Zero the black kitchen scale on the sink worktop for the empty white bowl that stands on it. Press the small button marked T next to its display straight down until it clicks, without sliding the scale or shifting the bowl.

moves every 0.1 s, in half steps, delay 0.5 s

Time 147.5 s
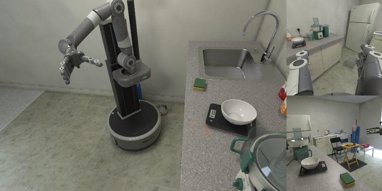C541 R413606430555514417416503445152t500408676i530590678m500590678r470590678e448558543

hold
Rt500509504i500495502m500495502r500495502
Rt500540512i500476509m500476509r500476509
Rt500581510i500449512m500449512r500449512
Rt500612490i500436509m500436509r500436509
Rt500603474i500443502m500443502r500443502
Ri500465499m500465499r500465499
Ri500490499m500494500r500490499
Rt500518489i500500499m500483497r500500499
Rt500511492i500495490m500473488r500495490
Rt500493498i500493470m500467467r500493470
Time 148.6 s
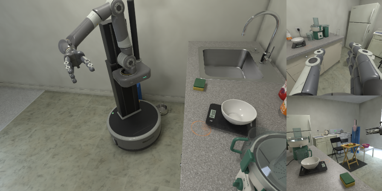C541 R413606430554514417416503445048t500475689i530546690m500546690r470546690e448558543

Rt500483499i500499450m500477449r500499450
Rt500477501i500507458m500482449r500507458
Rt500477505i500510475m500478457r500510475
Rt500489501i500505491m500490477r500505491
Rt500493500i500503496m500500494r500503496
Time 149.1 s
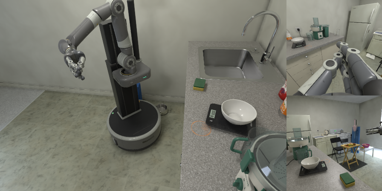C541 R413606430554514417416503445000t500521676i530513687m500535691r470513687e448558543

Rt500500498m500501498
R515502496503498503500t500498501m500499499
R539504492508496506500t500500501m500499499
R567504486511496511500t500499502
R589506483517494516500
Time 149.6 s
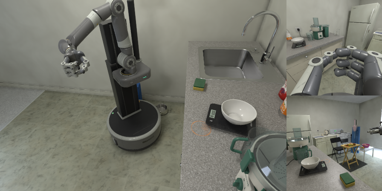C541 R413606430554514417416503445000t500501675i530513634m500516635r470513634e448558543

R601508482519492518500t500500501m500499500
R600510480519492518500
R600510480517492516500t500501501m500499499
R602510479517494516500
R602512479517494516500
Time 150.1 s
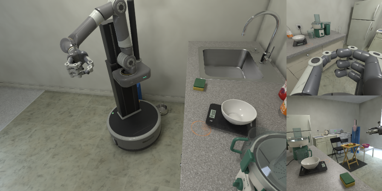C541 R421607428556521420417502444000t500499674i530514632m500516633r470514632e452558546

R600510480514492515500t500501500e522504506
R600512478514494515500
R600514478514494515500
R602512479514494513500
R600514480513494511500
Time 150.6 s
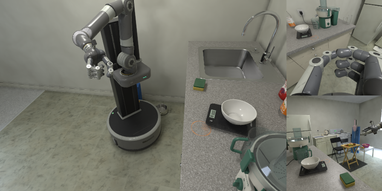C541 R449610423556543429422500438000t500499676i530514632m500515632r470514632e462558553

R600514478513494511500
R602514477511496511500
R600518478511496511500
R600520478511496511500
R599520476509496510500
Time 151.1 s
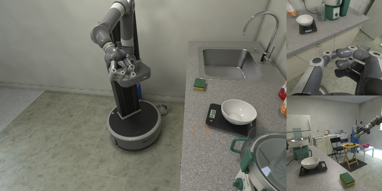C541 R478614417553560441426498432000t500500676i530514632m500515632r470514632e465559553

R599518476508496508500
R595518477508496506500
R589522476506498507500e467518407
R585524477505498505500e484524409
R585524477505498505500e507528415
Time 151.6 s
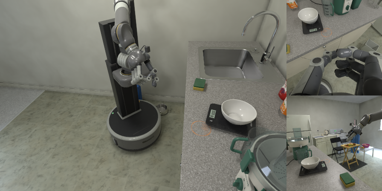C541 R506619411548573451430499429000t500500676i530514632m500515632r470514632e458558542

R585528475503498505500e524530419
R588534473503498505500
R585538471503498503500
R576540474
R560538476501500502500
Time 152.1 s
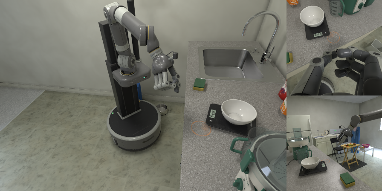C541 R532625405545579459433500426000t500500676i530514632m500515632r470514632e449562517

R540532481
R525526485500500500500
R508514492
R501504498
hold
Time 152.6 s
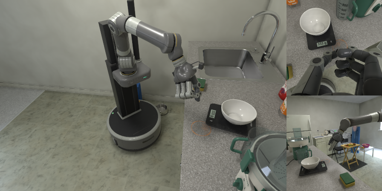C541 R555634397542583463434500425000t500500676i530514632m500515632r470514632e459572496

hold
hold
R513508494
R527516486
R537528482
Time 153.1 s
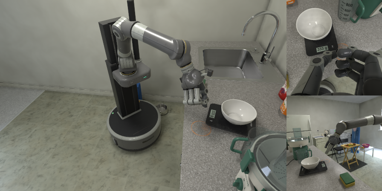C541 R562640394542583463434500425000t500500676i530514632m500515632r470514632e464576490

R537536484
R530544488500500500500
R522548490
R513542493
R506534498
R500526500e494508491
